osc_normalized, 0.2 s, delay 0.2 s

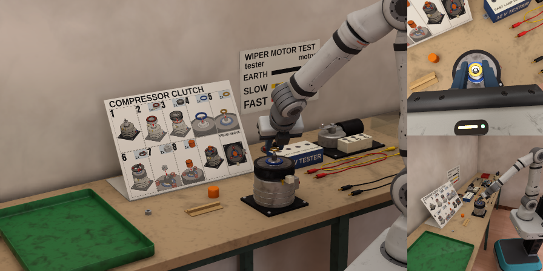R 497 -102 170, 45 -47 -76, -72 -70 0, 25. Base. Camera -374 1388 781, 57 -76 -32, -81 -59 -3

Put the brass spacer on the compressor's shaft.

[0.001, -0.003, -0.067, 0.000, 0.000, 0.000, 1.00, 0.000, 0.000, 0.000]
